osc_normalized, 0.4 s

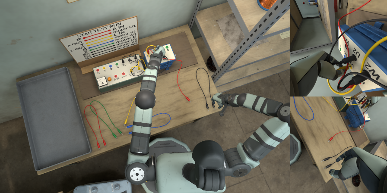R 382 -257 971, -29 -16 -94, 80 49 -33, 17, tips 12 19 104, 13 60 105, 6 36 62, -8 34 55. L 732 73 1005, 65 35 -68, -49 87 -1, 0, tips 11 -31 104, 13 -50 106, 6 -38 52, -8 -36 47. Base. Camera 142 170 2268, 24 -1 -97, -6 -100 0

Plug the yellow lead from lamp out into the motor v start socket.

[0.000, 0.000, 0.000, 0.000, 0.000, 0.000, 0.59, 0.000, 0.000, 0.000, 0.000, 0.000, 0.000, 0.000, 0.000, 0.000, 0.000, 0.000, 0.000, 0.020, 0.015, -0.005, 0.000, 0.000, 0.000, 1.00, 0.000, 0.000, 0.000, 0.000, 0.000, 0.000, 0.000, 0.000, 0.000, 0.000, 0.000, 0.000, 0.000, 0.000, 0.000]
